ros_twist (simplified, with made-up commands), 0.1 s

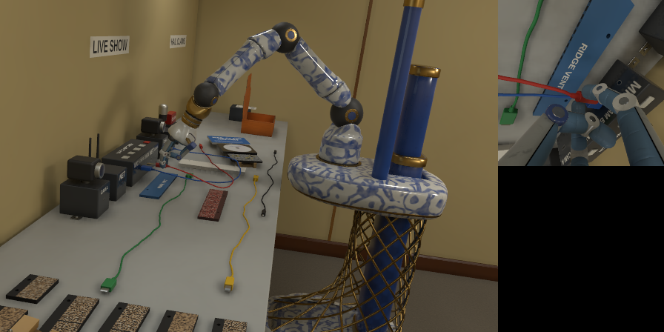R 610 251 73, 42 1 -91, 91 2 42, 19, tips 0 28 102, 11 3 147, -12 3 147. Base. Camera 254 1697 508, 7 -96 -27, -99 -10 12

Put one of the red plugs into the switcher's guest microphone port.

twist: {linear: {x: -0.002, y: -0.005, z: 0.004}, angular: {x: -0.02, y: -0.03, z: -0.02}}
gripper: {position: 0.004}
thumb: {thumb_x: 0.000, thumb_y: 0.000, thumb_z: 0.000}
index: {index_x: 0.000, index_y: 0.000, index_z: 0.000}
middle: {middle_x: 0.000, middle_y: 0.000, middle_z: 0.000}
cmd_vel: {linear: {x: 0.000, y: 0.000}, angular: {z: 0.00}}
